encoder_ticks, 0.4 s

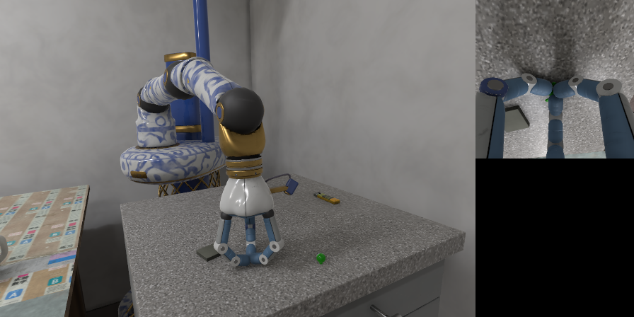R joints -50 78 -10 33 10 65 29, 518 496 1, 6 6 -100, 96 26 8, 4, tips 0 -12 133, 6 4 132, -9 7 133. Torso joints 529. Camera 919 624 264, -92 -33 -20, -33 94 -4
1478,2930,1935,2419,2163,2791,2378,4,0,-12,133,6,4,132,-9,7,133,529

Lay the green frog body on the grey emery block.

1477,2916,1935,2424,2162,2801,2378,1,0,-11,132,6,4,132,-7,4,131,529
